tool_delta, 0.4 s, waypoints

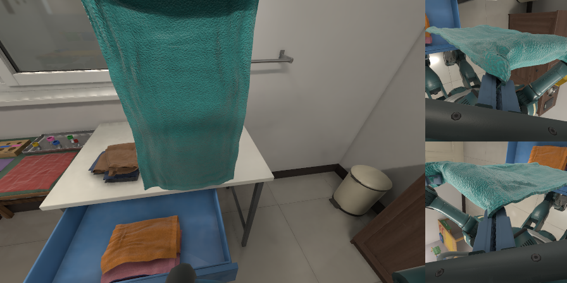R 59 -58 277, -73 68 -11, 58 70 42, 3. L -141 -57 250, 55 82 16, 83 -54 -12, 3. Base. Camera 1337, 0 60 80, 100 0 0

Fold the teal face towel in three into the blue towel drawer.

R500501498500500500499 L500501500500500500499 B498537500
